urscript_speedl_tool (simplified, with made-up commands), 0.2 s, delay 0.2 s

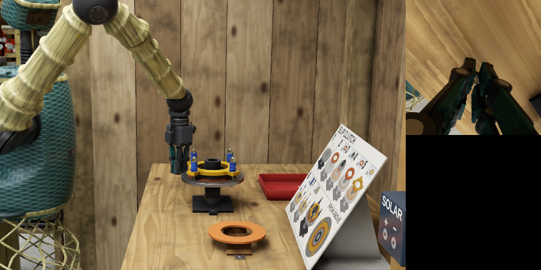R -75 444 1709, 0 100 -1, 63 0 -78, 8. Base. Camera 512, 0 19 98, 100 -1 0

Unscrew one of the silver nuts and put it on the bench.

speedl(in_tool([-0.001, 0.000, 0.057, 0.00, 0.00, 0.01]), a=5)
rq_move(255)
set_base([0.000, 0.000, 0.00])
